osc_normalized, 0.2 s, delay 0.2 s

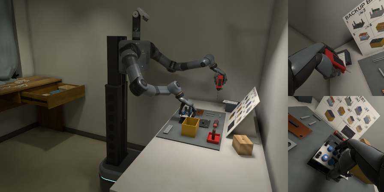R 490 -75 67, 0 1 -100, 100 -6 0, 88, tips 17 -6 124, 28 99 125, 6 98 125, -13 42 60. L 693 284 244, 1 2 -100, -99 -16 -2, 36, tips 13 -21 123, 26 -72 125, 6 -74 125, -14 -67 121. Base. Camera 654 -1564 613, -31 91 -28, 94 33 3

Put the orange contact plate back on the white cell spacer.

[0.003, 0.000, 0.047, 0.000, 0.000, 0.000, -0.88, 0.000, 0.000, 0.000, 0.000, 0.000, 0.000, 0.000, 0.000, 0.000, 0.000, 0.000, 0.000, 0.000, 0.000, 0.000, 0.000, 0.000, 0.000, 0.56, 0.000, 0.000, 0.000, 0.000, 0.000, 0.000, 0.000, 0.000, 0.000, 0.000, 0.000, 0.000, 0.000, 0.000, 0.000]
